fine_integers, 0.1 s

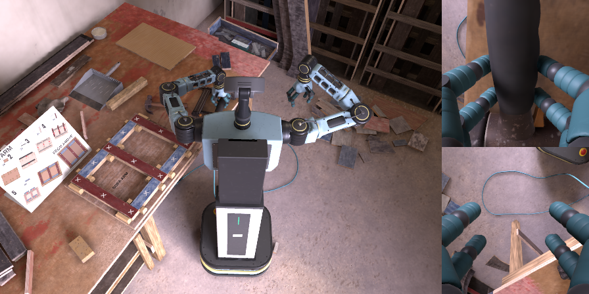R 335 -281 1070, -1 0 -100, -34 94 1, 63, tips 19 -40 131, 19 39 131, -19 40 131, -19 -39 131. L 525 102 833, -1 -8 -100, 28 96 -8, 34, tips 19 24 130, 19 -26 130, -19 -23 131, -19 23 130. Base. Camera -905 43 2382, 59 3 -81, 3 -100 -1
33464,-28055,106985,5470,-30868,-73,6292,1898,-3973,13058,1857,3939,13092,-1857,3985,13092,-1857,-3931,13059,52470,10166,83315,4379,31015,-1310,3377,1883,2431,12995,1857,-2567,13047,-1857,-2287,13052,-1857,2338,13039,0,0,0

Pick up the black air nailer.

33419,-28012,110115,5470,-30885,-55,6392,1893,-4040,13056,1857,4053,13091,-1857,4035,13091,-1857,-3957,13057,52411,10120,86936,4384,30966,-1228,1889,1860,-975,11243,1857,2277,9870,-1857,2460,9760,-1857,-2380,9755,1,-2,-5
